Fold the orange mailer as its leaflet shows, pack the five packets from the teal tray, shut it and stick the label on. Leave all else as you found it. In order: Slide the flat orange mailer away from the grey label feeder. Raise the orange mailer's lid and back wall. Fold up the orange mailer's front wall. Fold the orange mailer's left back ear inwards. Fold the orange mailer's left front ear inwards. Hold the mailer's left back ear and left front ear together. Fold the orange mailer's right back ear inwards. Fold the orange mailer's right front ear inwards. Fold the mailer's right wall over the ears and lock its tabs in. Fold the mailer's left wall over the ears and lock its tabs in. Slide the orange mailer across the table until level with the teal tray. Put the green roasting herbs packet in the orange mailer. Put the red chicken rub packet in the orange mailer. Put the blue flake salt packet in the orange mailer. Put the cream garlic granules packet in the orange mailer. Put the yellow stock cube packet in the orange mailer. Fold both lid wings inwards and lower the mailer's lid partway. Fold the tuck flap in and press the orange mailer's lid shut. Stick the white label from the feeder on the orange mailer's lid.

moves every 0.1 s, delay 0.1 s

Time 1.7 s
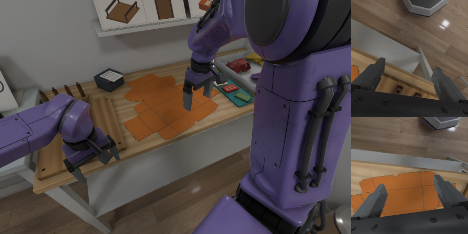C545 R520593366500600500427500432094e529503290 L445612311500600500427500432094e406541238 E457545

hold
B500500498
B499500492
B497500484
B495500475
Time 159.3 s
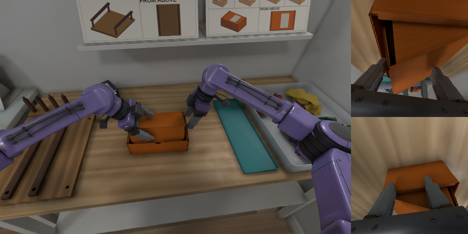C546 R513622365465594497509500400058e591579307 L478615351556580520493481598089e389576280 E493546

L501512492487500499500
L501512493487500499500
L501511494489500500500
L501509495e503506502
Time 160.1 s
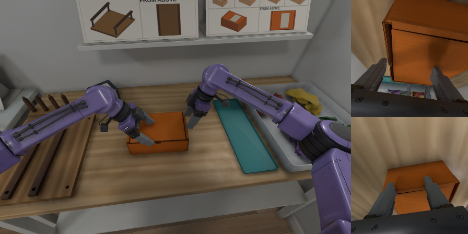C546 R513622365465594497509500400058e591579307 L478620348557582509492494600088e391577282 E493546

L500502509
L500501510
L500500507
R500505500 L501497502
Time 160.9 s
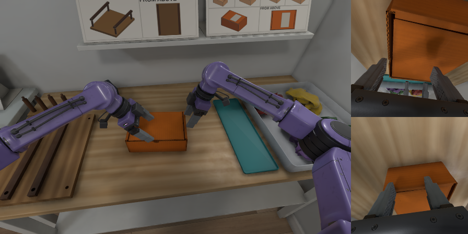C546 R514619364465594497509500400058e591578307 L478615350557582510493493599088e391576281 E493546

R521466500 L480467497
L488482498
hold
hold
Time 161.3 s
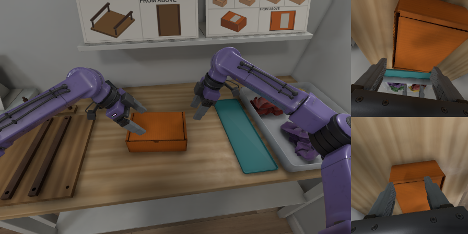C546 R520609365466594497509500400058e594573306 L472606350557582510492493599088e389572280 E493546

hold
hold
hold
hold
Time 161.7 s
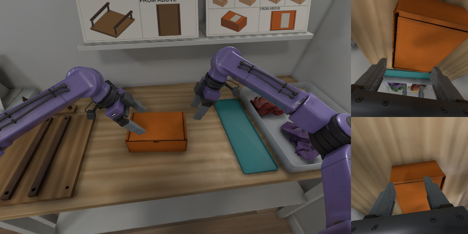C546 R520610365466594497509500400058e594572306 L472605350557582510492493599088e389572279 E493546

L500500499
R500500500
L500499498
hold
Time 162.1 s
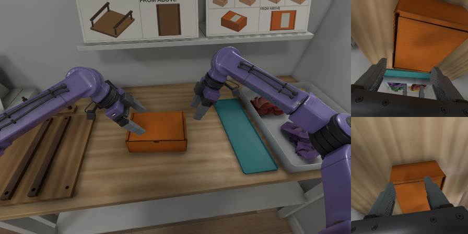C546 R520610365466594497509500400058e594572306 L472605349557582510492493599088e388572279 E493546

hold
hold
R506498497501502494460 L490500510504496505460
R511496493501503489500 L480499521509491510460
R515494489501505484500 L473498529512488513460
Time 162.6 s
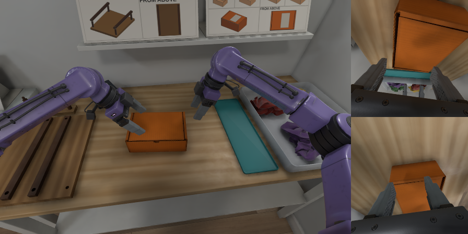C546 R520610365467594497509500400053e594572306 L471605350556582511492492599083e388571279 E493546

R516494489501505484500e499486500 L471498530513486514486
R511496492501504488500 L470498531513486515500
L470498531513486515500
R502500499 L470498531514486515500e502492501
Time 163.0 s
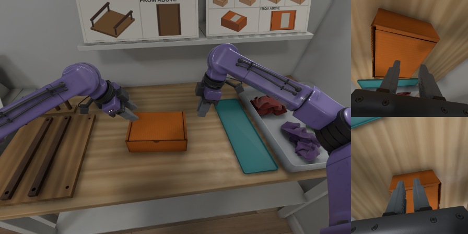C546 R525607362483599500503500400018e595567306 L462605360540587530479476595038e388567278 E493546

L471499531514486515500e503495502
L471502530514486515500e504496503
L472504530513486515500e506497505
L472507530513486515500e508498507
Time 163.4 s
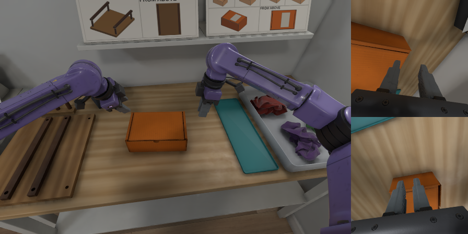C546 R525607361485599500502500400018e595567305 L452604370518585549471458586038e389564279 E493546

L474508530513486515500e510501509
L475511529514486515500
L476513529514486515500
L477515528514486515500
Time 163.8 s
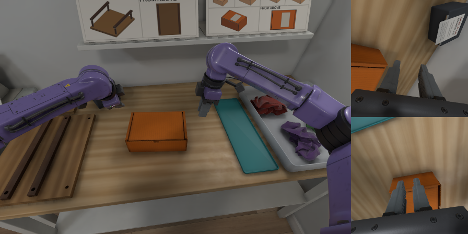C546 R525607361485599500502500400018e595567305 L442607382492577563466438571038e393565283 E493546

L478517528514486515500
L478519528514486515500e521514516
L478519528514486515500
L478519527513486515500
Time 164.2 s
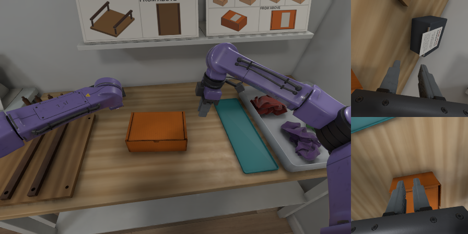C546 R525607361485599500502500400018e594567305 L435612390472565571467424557038e398567286 E493546

L480517525513487514500
L486512517509491510500
L493506509
L498502502502498502500
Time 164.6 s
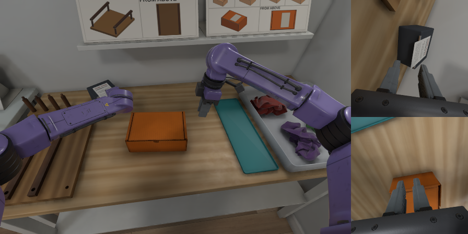C546 R525607361485599500502500400018e594567305 L428618399451548573473412540038e408572292 E493546

hold
hold
hold
L488504513
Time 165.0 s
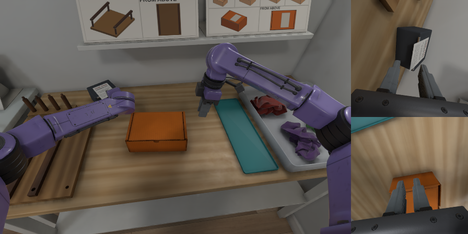C546 R525607361485599500502500400018e595567306 L428618399450547573474412539038e408572293 E493546

L478507524
L473507528
L478505524
L486503515
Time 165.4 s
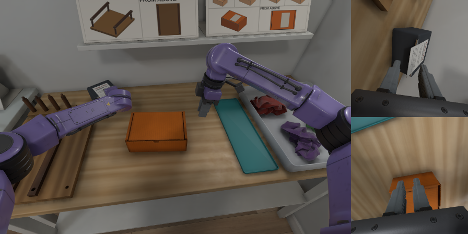C546 R525607361485599500502500400018e595567305 L422620405450547573474412539038e411574294 E493546

hold
hold
L500500500501501500462
hold
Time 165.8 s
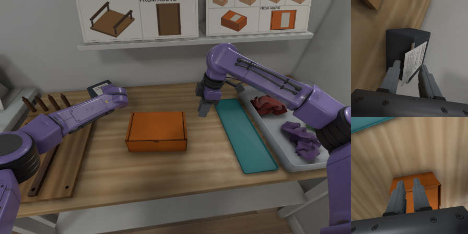C546 R525607361485599500502500400018e595567305 L419621409450547573474412539038e413575295 E493546

hold
hold
hold
hold
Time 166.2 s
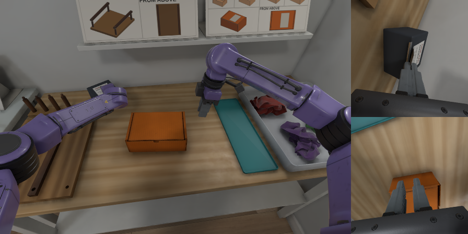C546 R525607361485599500502500400018e594567306 L418620410450545574474411536001e413574295 E493546

L500505499497501500500
L502499498e497502499
L504491495
L508481490
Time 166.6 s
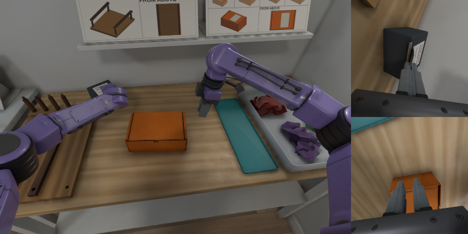C546 R525607361485599500502500400018e594567305 L419619409450545574474411537000e412574294 E493546

L513471485
L519467477
L526466469
L530468464e486483492
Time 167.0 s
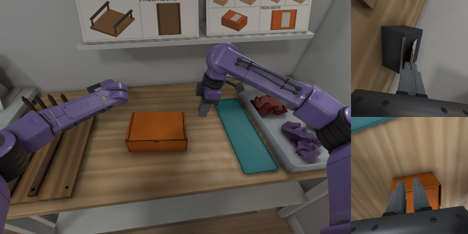C546 R525607361485599500502500400018e594567305 L424610403451546574474411538000e407568292 E493546

L531471463e488488493
L523480473e494491496
Le498494498
L504496495
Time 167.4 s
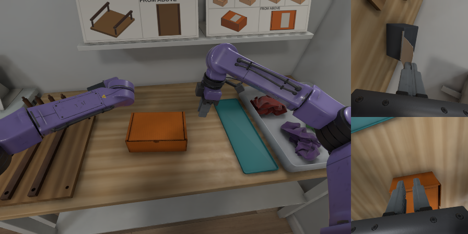C546 R525608361485599500502500400018e595567305 L432602393451546574474411539000e404566290 E493546

hold
hold
L500500500
L508499493501503500500
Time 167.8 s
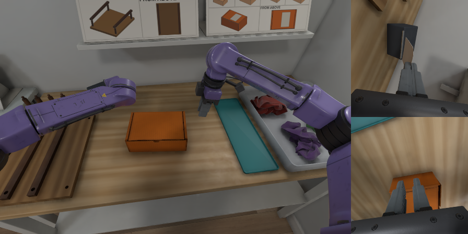C546 R525607361485599500502500400018e595566305 L433601392451547573474412539000e404564290 E493546

L523498481504510501500e486500492
L537497469507516502500e480500488
L544496462508520502500e479501487
L546496460509521502500
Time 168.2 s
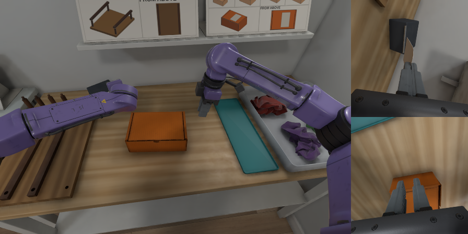C546 R525607361485599500502500400018e594567305 L439601387457543579478410538000e401564288 E493546

L547495460508521502500
L547496460509521502500
L548496459508521503500
L548496458509521503500e493502495
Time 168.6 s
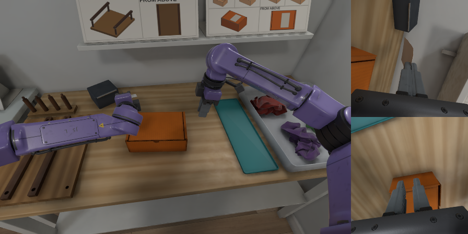C546 R525607361485599500502500400018e595567305 L457599372480533592491405531000e394564283 E493546

L549496458509521502500e496503497
R488499502 L550501461508519502500e503507503
R467499506 L553508467506515501500e517510513
R447498510 L551518475504510501500e526514520
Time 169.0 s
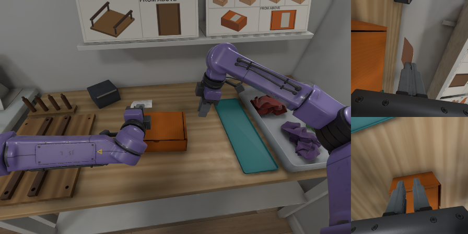C546 R525607362485599500502500400018e594567306 L471598359499524597499403524000e394564283 E493546

R436498512 L542527484e529520521
R433498513 L528532491
R433499512500500500500 L515532494
R441509509e441503507 L507530495
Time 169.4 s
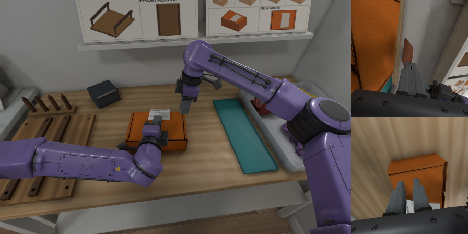C546 R506607365485599499503499400018e577565312 L486606352507521598502402521000e402570289 E493546

R454527504e457513504 L502527494
R471538500e476520503 L501521494
R486537499e492518501 L501512497
R495527499e499515501
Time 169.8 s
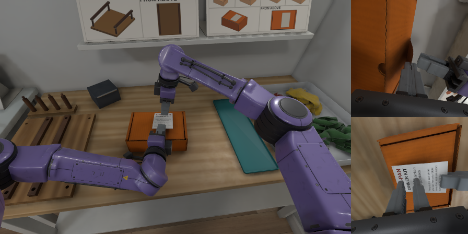C546 R489613367486599499503499400018e560567314 L488615351508520598501402520000e406576291 E493546

R499520500 L500501499
R500513500 L499498499500500500514
L499496499500500500512
R500506501 L500496500
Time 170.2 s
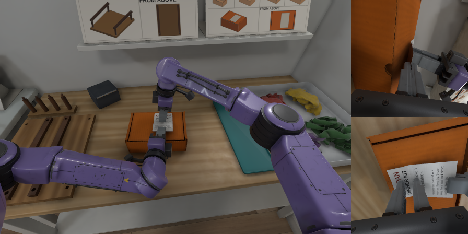C546 R487621367485599499503499400018e559572314 L488617351508521598502402521014e405576291 E493546

hold
L500498496
L500498488
L500497479
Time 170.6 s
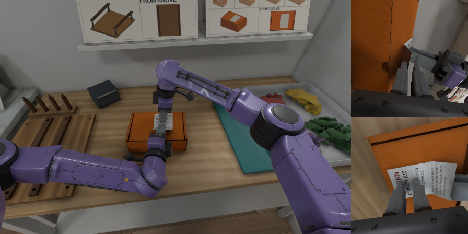C546 R487621368485599500503500400018e560572314 L488615350508521598502402521012e405576291 E493546

L500497473
R500501500 L498490476e493506496
R500491500 L493479486
R500484493 L480472499497500500500
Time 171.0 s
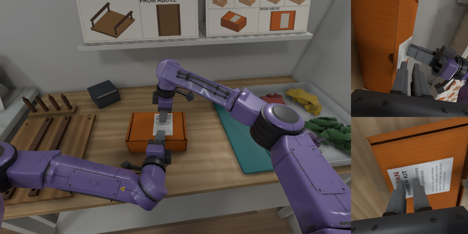C546 R487621368486599500502500400018e560572314 L488614342508521598502402521012e404577290 E493546

R501480480 L462472507491500501500
R501486467 L448476510485500501540e449464459
R501497459 L440479511483500501540e447468449
R501507465 L437482511483500501540e450476443
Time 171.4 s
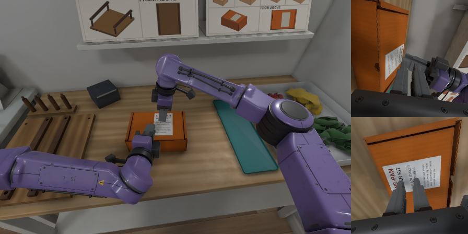C546 R488615362485599500502500400018e564568314 L478604342507529595503404529017e392568282 E493546

R501514478 L436485510486500501540e456485441
R501516491 L435487509488500501537e461494440
R500516498 L434489508489500500500e470499443
R500513499 L446491506491500500500e479501455
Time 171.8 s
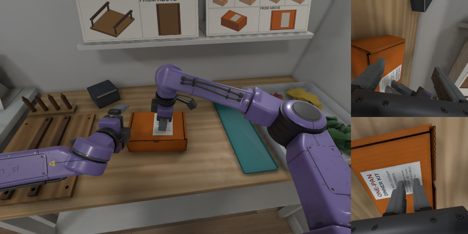C546 R488619353485599500502500400018e570569313 L456599346507546589504411546094e376562263 E493546

R500509499 L467494504e488503473
R500499499
R500487500 L497500502
R502470501499500500540e500487499 L499501501
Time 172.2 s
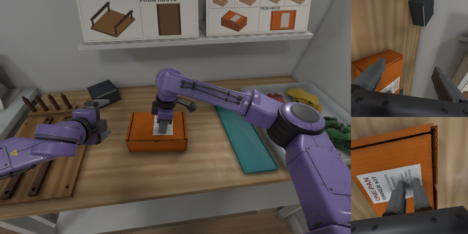C546 R488621353485599500502500400018e570570314 L442597348507552585504415552094e371563251 E493546

R505451502500500500540e501478498
R518449503500500500540
R536459504500500500536
R553474505e541489490
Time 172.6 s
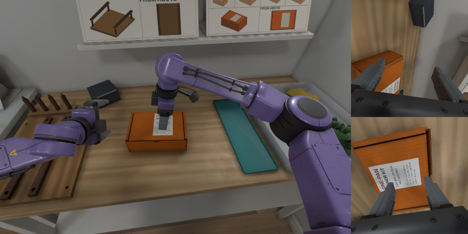C546 R490608354485599500502500400063e571564313 L442597348507553585504415552094e371563251 E493546

R562484504e548496487
R566489504e548500485
R566490503e547501482
R567491503e545502480
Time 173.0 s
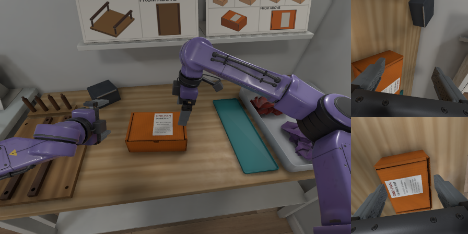C546 R511600355485599500502500400094e589562307 L442597348507553585504415552094e371563251 E493546

R567491503e542501478
R556494502e533501481
R535496501e519500488
Re507501496
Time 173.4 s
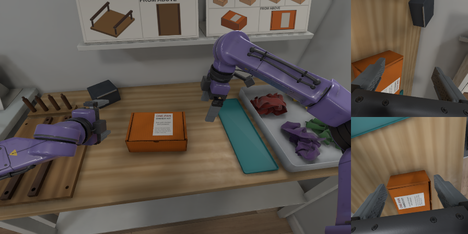C546 R530597356485599500502500400094e600562302 L442597348507553585504415552094e371563251 E493546

hold
R500501500500500499500
R500501500
hold
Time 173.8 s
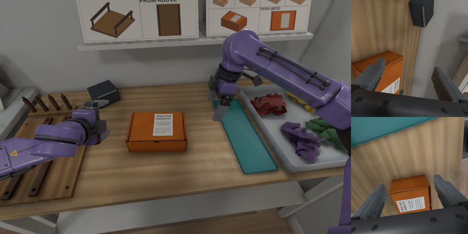C546 R534598356485599499503500400094e602563301 L442598348507553585504415552094e371563251 E493546

R500500500
hold
hold
hold
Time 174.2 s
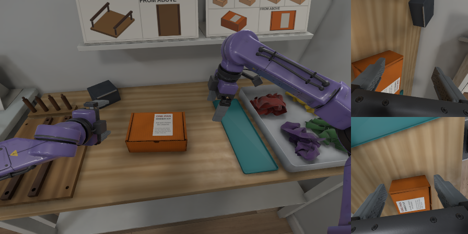C546 R534598356486599500503500400094e602563301 L442598348507553585504415552094e371563251 E493546

hold
hold
hold
hold
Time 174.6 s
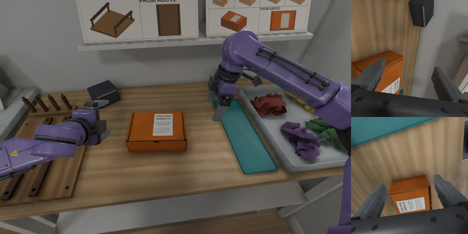C546 R534598356486599500503500400094e602563301 L442598348507553585504415552094e371563251 E493546

hold
hold
hold
hold
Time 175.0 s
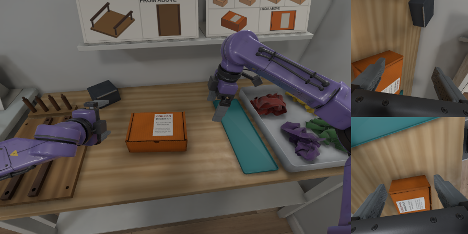C546 R534598356486599500503500400094e602563301 L442598348507553585504415552094e371563251 E493546

done
